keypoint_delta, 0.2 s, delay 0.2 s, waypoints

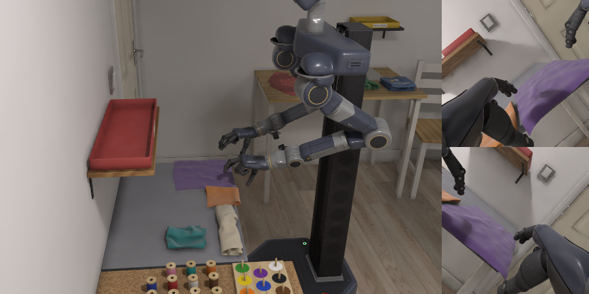R 49 900 1772, -54 83 -16, -79 -56 -25, 90, tips 15 -5 125, 24 99 126, 6 100 125, -10 40 66, -22 39 60. L 68 901 1562, -56 83 7, 82 56 -10, 90, tips 15 6 124, 24 -98 126, 6 -100 125, -10 -40 66, -22 -39 60. Base. Camera 942, 0 44 90, 100 0 0

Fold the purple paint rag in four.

R500504500495497498506505502t500504500i500496500m500495500r500500500l499500500 L499504501496495498509506498t500495500i500504500m500506500r500500500l499500500 B500500500
